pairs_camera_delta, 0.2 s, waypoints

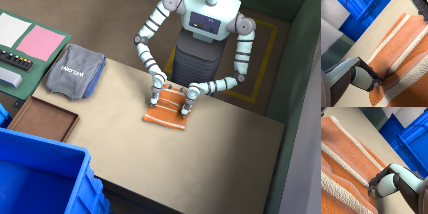R -39 -9 2110, -4 47 88, -38 81 -45, 0, tips 11 32 103, 18 40 105, 4 34 102. L 146 54 2085, -5 47 88, 38 -81 45, 0, tips 12 -29 104, 17 -33 102, 3 -39 106. Base. Camera 2671, 5 -47 -88

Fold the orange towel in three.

R: position x=-1 y=+2 z=+2 rotation rx=+0.1 ry=-0.1 rz=+0.0 grip=+1 thumb thumb_x=+5 thumb_y=+26 thumb_z=-14 index index_x=-3 index_y=-20 index_z=-11 middle middle_x=+1 middle_y=-5 middle_z=-2 | L: position x=+1 y=+3 z=+4 rotation rx=+0.0 ry=+0.1 rz=-0.1 thumb thumb_x=+4 thumb_y=-28 thumb_z=-13 index index_x=-2 index_y=+13 index_z=-8 middle middle_x=+1 middle_y=+10 middle_z=-6
